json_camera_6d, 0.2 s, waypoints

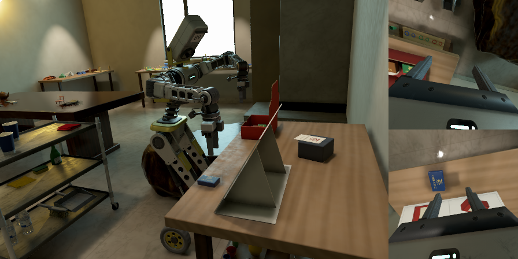R 75 75 1132, 10 94 33, 34 -34 88, 58. L 312 -194 1853, 8 95 29, 35 -30 89, 97. Base. Camera 537, -8 -95 -30
{"right": {"position": [0.075, 0.075, 1.132], "rotation": [-0.934, -0.027, 0.355, 0.343, -0.341, 0.876], "gripper": 0.058}, "left": {"position": [0.312, -0.194, 1.853], "rotation": [-0.934, -0.031, 0.355, 0.347, -0.300, 0.889], "gripper": 0.097}, "base": [0.000, 0.000, 0.000]}

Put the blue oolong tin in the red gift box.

{"right": {"position": [0.059, 0.121, 1.107], "rotation": [-0.896, -0.060, 0.441, 0.437, -0.308, 0.845], "gripper": 0.058}, "left": {"position": [0.312, -0.194, 1.853], "rotation": [-0.935, -0.031, 0.354, 0.347, -0.300, 0.889], "gripper": 0.097}, "base": [0.000, 0.000, 0.000]}
